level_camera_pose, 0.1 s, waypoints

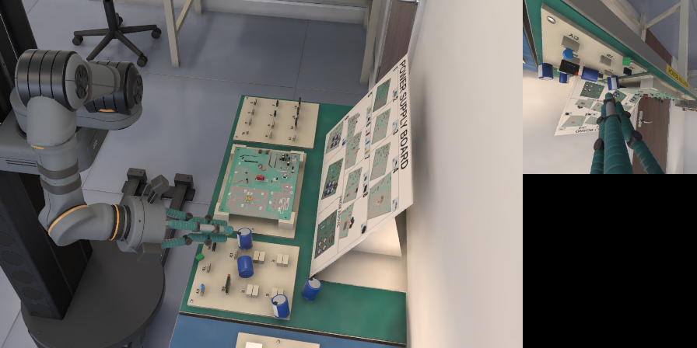R -75 893 680, 84 47 28, -55 72 42, 17. Base. Camera 1775, 0 73 68, 100 0 0
R481723420584547528445572542017 B500500500

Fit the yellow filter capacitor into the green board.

R485724425577559526438557554015
